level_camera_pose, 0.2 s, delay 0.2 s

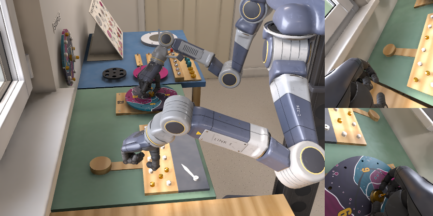R -54 732 1297, 0 100 0, -68 0 -73, 14, tips 17 26 107, 18 66 108, 7 44 70, -10 40 62, -22 40 55. L -56 620 718, 0 100 0, 82 0 -57, 12, tips 17 -28 107, 18 -66 108, 6 -43 74, -10 -40 66, -22 -39 60. Base. Camera 760, 0 52 85, 100 1 0
R487683574500600500432500427014t500500500i500500500m500500500r500500500l500500500 L486655430500600500582500443012t500500500i500500500m500500500r500500500l500500500 B500500500

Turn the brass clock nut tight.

R486683574500600501455500411010t500503499i500495500m500500504r500500504l501499505 Li500501500
